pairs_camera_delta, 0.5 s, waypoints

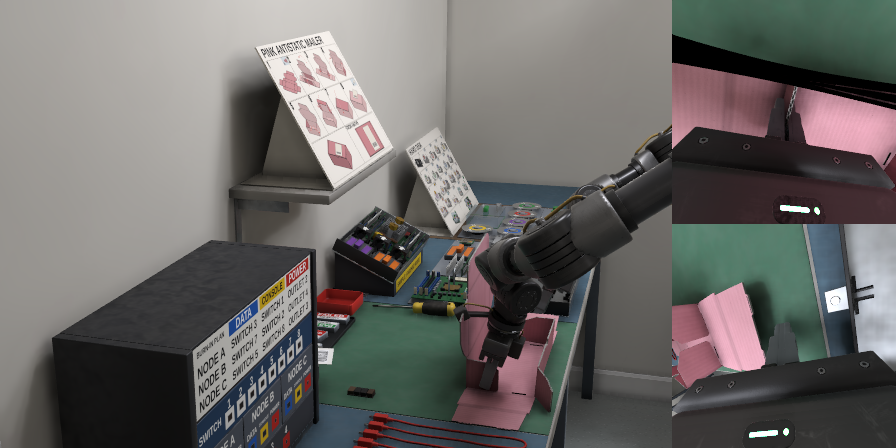R 462 211 2180, -41 91 -3, 34 18 92, 0. L 293 305 1847, -19 88 44, 36 -35 86, 2. Base. Camera 814, -1 -96 -27

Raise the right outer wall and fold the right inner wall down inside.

R: position x=-9 y=-19 z=-29 rotation rx=+0.2 ry=+0.1 rz=+0.0 grip=+15 | L: position x=-1 y=+5 z=+1 rotation rx=-1.0 ry=-0.1 rz=+0.5 grip=-2 | base forward=+0 left=+0 turn_left=+0.0
